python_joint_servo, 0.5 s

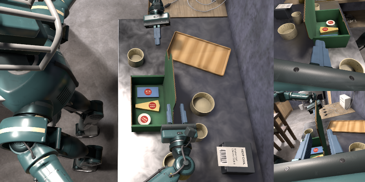R joints 99 53 -106 88 -2 55 87, 511 -113 1138, 1 98 -19, 100 -1 0, 35. L joints 86 65 -99 84 -20 67 -113, 483 234 1034, 1 -92 -38, -95 11 -28, 0. Torso joints 420. Base. Camera 363 -421 1971, 2 41 -91, 100 -3 1
right.servo_j([1.720, 0.925, -1.844, 1.529, -0.027, 0.963, 1.514])
right.gripper.move(0.035)
left.servo_j([1.498, 1.137, -1.731, 1.466, -0.341, 1.172, -1.970])
left.gripper.move(0.000)
torso.move(0.420)
base.move(0.000, 0.000, 0.000)

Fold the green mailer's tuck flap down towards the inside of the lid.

right.servo_j([1.736, 0.901, -1.871, 1.545, 0.000, 0.921, 1.497])
right.gripper.move(0.000)
left.servo_j([1.500, 1.137, -1.730, 1.465, -0.341, 1.173, -1.968])
